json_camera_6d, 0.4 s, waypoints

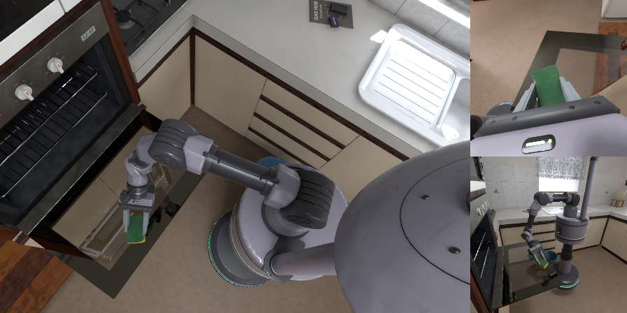R -355 259 1097, -16 90 39, -99 -14 -8, 53. Camera 1939, 13 -36 -93
{"arm": {"position": [-0.355, 0.259, 1.097], "rotation": [0.016, 0.402, -0.916, -0.987, -0.141, -0.079], "gripper": 0.053}}

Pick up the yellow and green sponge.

{"arm": {"position": [-0.374, 0.222, 1.112], "rotation": [-0.081, 0.383, -0.920, -0.961, -0.276, -0.030], "gripper": 0.051}}
